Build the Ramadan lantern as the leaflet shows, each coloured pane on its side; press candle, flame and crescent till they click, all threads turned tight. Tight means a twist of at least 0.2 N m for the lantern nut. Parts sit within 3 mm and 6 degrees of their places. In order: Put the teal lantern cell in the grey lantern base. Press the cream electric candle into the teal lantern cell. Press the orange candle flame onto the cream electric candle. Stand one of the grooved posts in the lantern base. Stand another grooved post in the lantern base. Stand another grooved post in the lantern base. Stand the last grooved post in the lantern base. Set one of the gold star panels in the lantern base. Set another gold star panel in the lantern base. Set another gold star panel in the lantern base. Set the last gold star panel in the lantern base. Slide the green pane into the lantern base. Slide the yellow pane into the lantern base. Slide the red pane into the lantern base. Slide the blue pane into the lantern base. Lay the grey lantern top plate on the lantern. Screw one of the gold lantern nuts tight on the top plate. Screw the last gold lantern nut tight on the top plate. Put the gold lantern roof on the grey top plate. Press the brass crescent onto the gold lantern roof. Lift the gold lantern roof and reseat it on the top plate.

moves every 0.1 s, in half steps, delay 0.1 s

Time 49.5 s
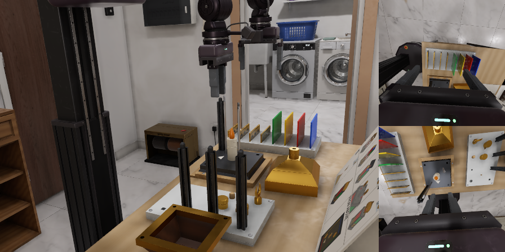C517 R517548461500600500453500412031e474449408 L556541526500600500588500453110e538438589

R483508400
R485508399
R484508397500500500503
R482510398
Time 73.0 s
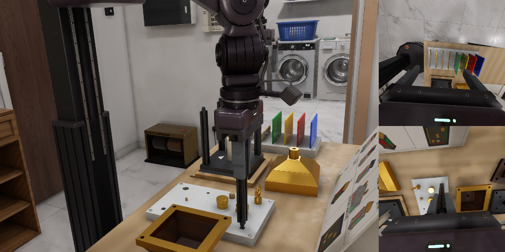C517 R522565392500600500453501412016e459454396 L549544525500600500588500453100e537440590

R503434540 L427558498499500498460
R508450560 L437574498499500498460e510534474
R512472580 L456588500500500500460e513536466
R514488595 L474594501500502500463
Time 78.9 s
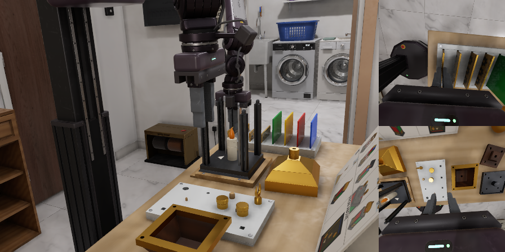C517 R506545399501600500453500412028e440443386 L534590525500600500588500453003e539464574

hold
hold
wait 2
R499500503
hold
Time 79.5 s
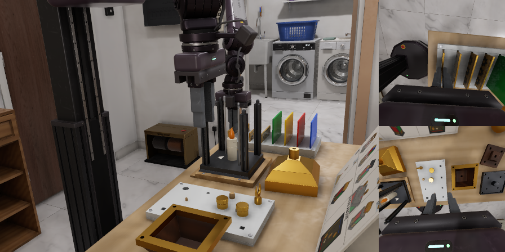C517 R506546399500600500453500412028e440443386 L534590525500600500588500453003e539464574

R499498503
hold
hold
L498484501
L498466501
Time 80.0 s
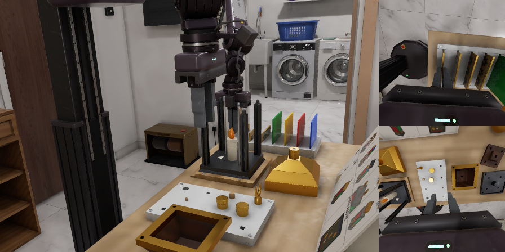C517 R506546399500600500453500412028e441444386 L534590525500600500588500453003e539464574

L498444501
L498424501
L498410501e503450527
L499402503
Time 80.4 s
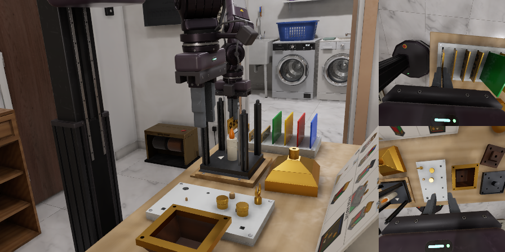C517 R506546399500600500453500412028e441443386 L534576525500600500588500452003e539454581

L498400501
L496400500
L494404492
L490410478e505464496
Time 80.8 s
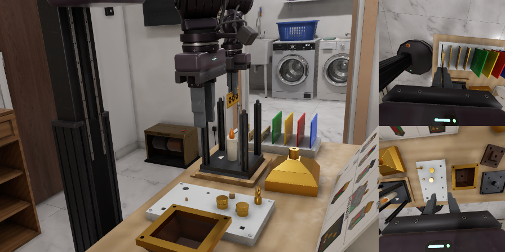C517 R506546399500600500453500412028e441443386 L534557525500600500588500452003e538447587

L481424458e516470467
L474440439e524478441
L467462423e528488417
L464478411e528496402
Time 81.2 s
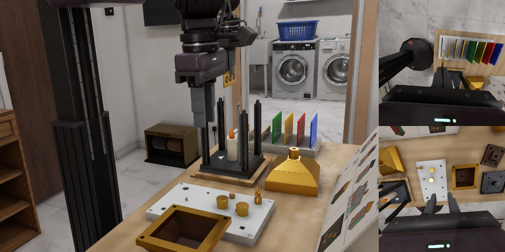C517 R506546399500600500453500412028e441444386 L530540516500600500588500453003e541440582

L460492408e520504394
L460496408e513506393
L461498410
L462500412
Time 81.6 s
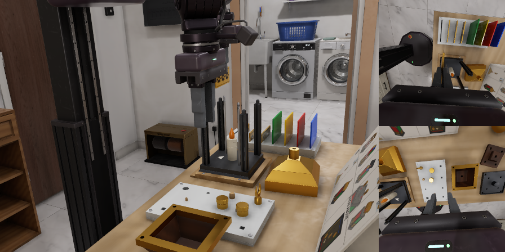C517 R506546399500600500453500412028e441444386 L521538493500600501588500452003e545441554

L464508422
L471516436
L483520457
L490520478
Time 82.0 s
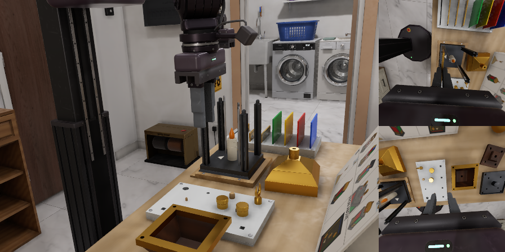C517 R506546399500600500453500412028e440444386 L515539478500600501588500453003e543444540

L495512494
R498498505
hold
hold
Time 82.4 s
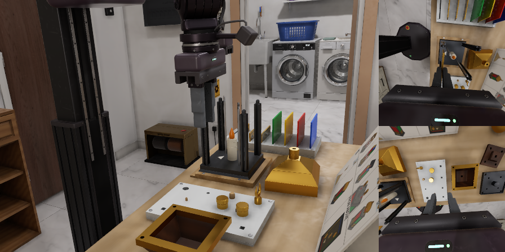C517 R506546399500600500453500412028e441444386 L514542474500600500588500452003e542446536

hold
hold
hold
L501498506
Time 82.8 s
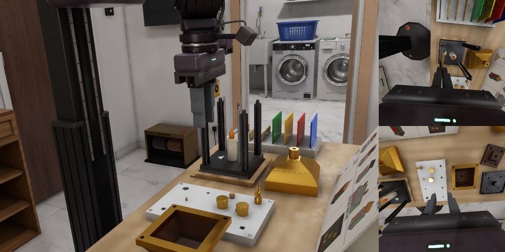C517 R506546399500600500453500412028e440444386 L514542474500600500588500452003e542446536

hold
hold
L499500503
hold
L499500503500498500500
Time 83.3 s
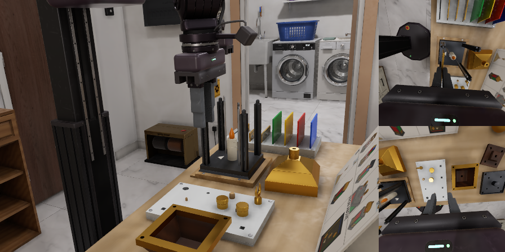C517 R506546399500600500453500412028e440444386 L514542475500600500588500453003e542446537

L500510504
L498522505
L497528503
L499524503
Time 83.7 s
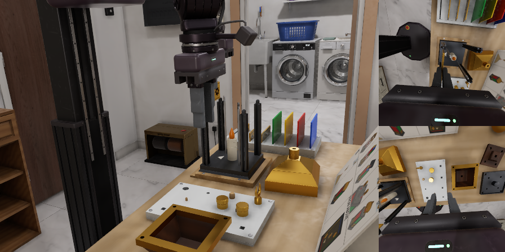C517 R506546399500600500453500412028e440444386 L514545475500600500588500453003e542447537

L499514503e498502495
hold
hold
hold
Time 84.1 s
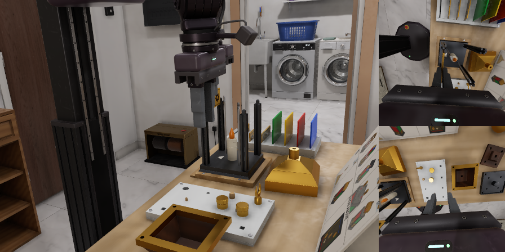C517 R506546399500600500453500412028e441443386 L514549475500600500588500453003e542448536

L500514504
L500532504
L499552503
L499568503
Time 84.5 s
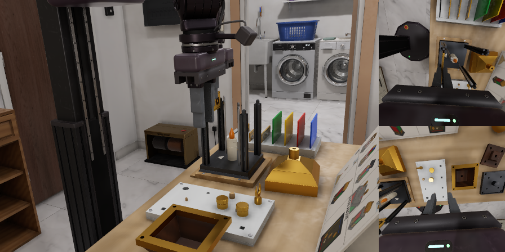C517 R506546399500600500453500412028e441443386 L514554475500600500588500453003e541453535

L499574503
L499574503
L499572503e484538483
L497570503e484534483
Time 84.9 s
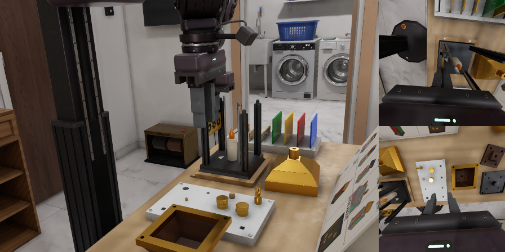C517 R506546399500600500453500412028e441443386 L514571475500600501588500453003e538462532

L499560503
L499546503
L499530503
L499516503500500500515
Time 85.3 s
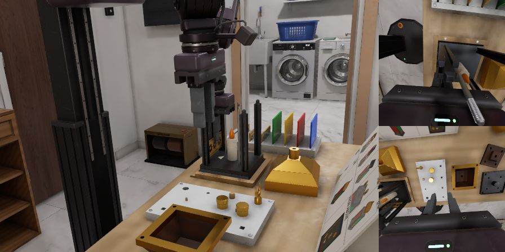C517 R506546399500600500453500412028e440444386 L514582475500600500588500453003e535467530

L499506503
hold
hold
hold
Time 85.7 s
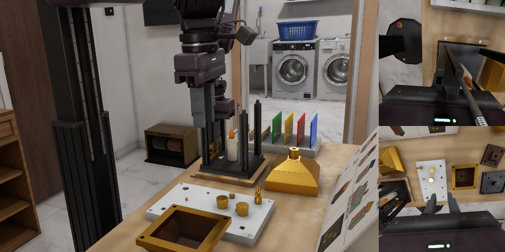C517 R506546399500600500453500412028e441444386 L514584475500600500588500453005e534469530

hold
hold
hold
hold
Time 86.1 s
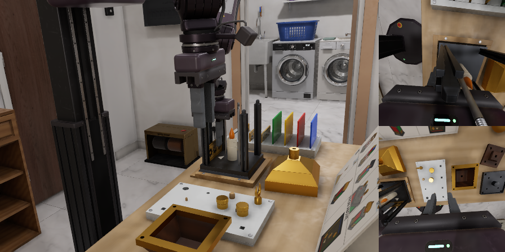C517 R506546399500600500453500412028e441444386 L514585475500600500588500453018e534469530

hold
L499478503
L499456503
L501432502
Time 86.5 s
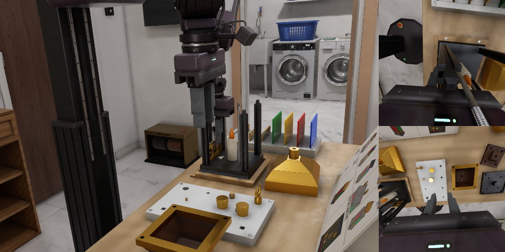C517 R506546399500600500453500412028e441444386 L514580475500600500588500453018e536466531

L499412503e521450512
L499402503e521442512
L498400505e518442511
L504408514500500500500
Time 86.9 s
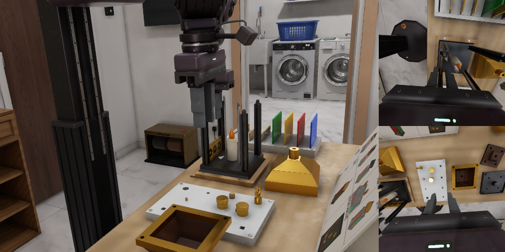C517 R506546399500600500453500412028e441443386 L514559475500600500588500453018e540454534

L513420525
L525444546
L536466565
L545488580
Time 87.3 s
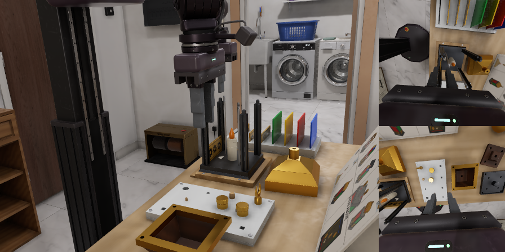C517 R506546399500600500453500412028e441443386 L518547482500600500588500453018e543447542

L551502587
L550510590e500488588
L549512588e494488584
L550516585e488496580
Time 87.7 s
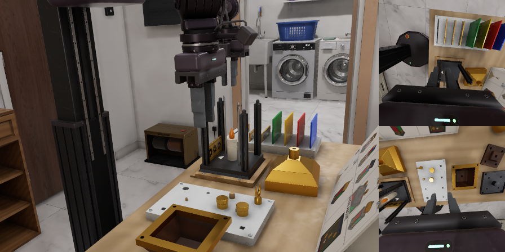C517 R506546399500600500453500412028e441444386 L529548501500600500588500453018e545444562

L547524584500500500503e484502575
L544540577e483510560
L539558566e488514541
L529574550
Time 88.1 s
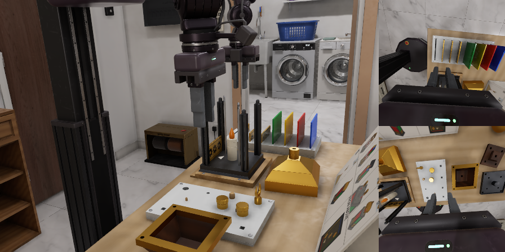C517 R506546399500600500453500412028e441443386 L540555518500600500588500453018e542444579

L518584536
L508588518
L503586507
L499566503
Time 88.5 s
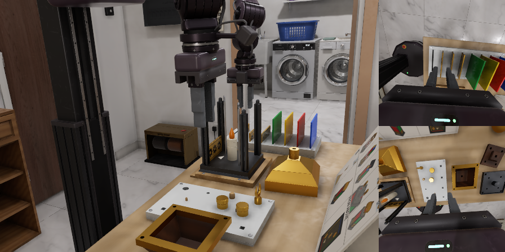C517 R506546399500600500453500412028e441443386 L544574524499600500588501453021e540452580

L499542503
L498520501
L496506502e496512502
L498500501e495512504
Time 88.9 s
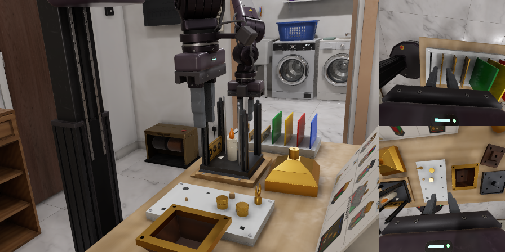C517 R506546399500600500453500412028e441443386 L544582524500600500588500453021e540458576

hold
hold
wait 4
L497498499
hold
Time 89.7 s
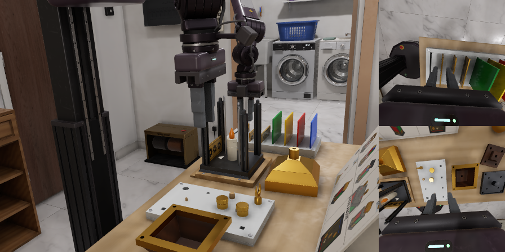C517 R506546399500600500453500412028e441443386 L544583524500600500588500453021e540459577

hold
hold
L496514502
L496528502
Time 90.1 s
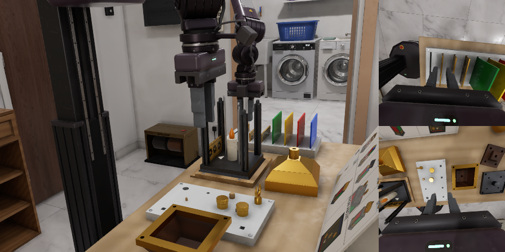C517 R506546399500600500453500412028e441443386 L544583524500600500588500453021e540459577

L498534501
L498532501
L498518501
hold
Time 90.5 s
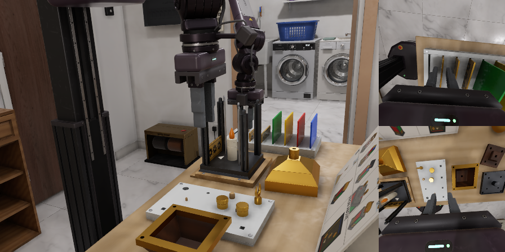C517 R506546399500600500453500412028e441443386 L544590524500600500588500453021e539464574

hold
L498498501499500498479
hold
hold
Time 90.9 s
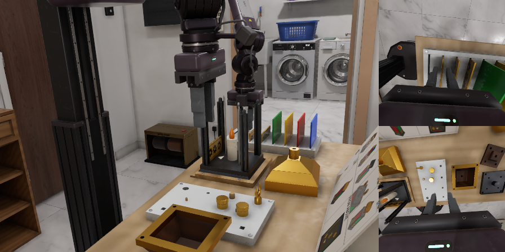C517 R506546399500600500453500412028e441443386 L544590524500600500588500453021e539464574

hold
hold
hold
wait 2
L498484501
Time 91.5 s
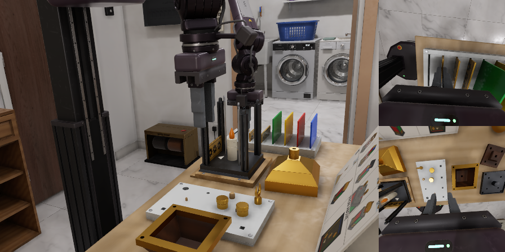C517 R506546399500600500453500412028e441443386 L544590524500600500588500453003e539464574

L498464501
L499438503
L499416503e506452524
L498404501501504502500
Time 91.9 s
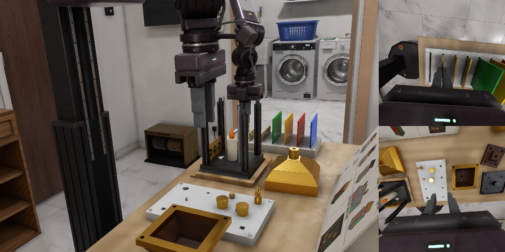C517 R506546399500600500453500412028e441443386 L544583524500600500588499453003e539460578

L498402501501510502500
L498406501500516500500
L498414501502524499500
L497424499502532499500
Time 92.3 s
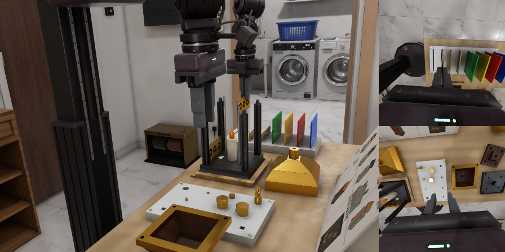C517 R506546399500600500453500412028e441443386 L544559524500600499584499445003e539447587

L496432495501536502500
L495442489501536502500e505468496
L496450482500536500500
L496462476500538500500
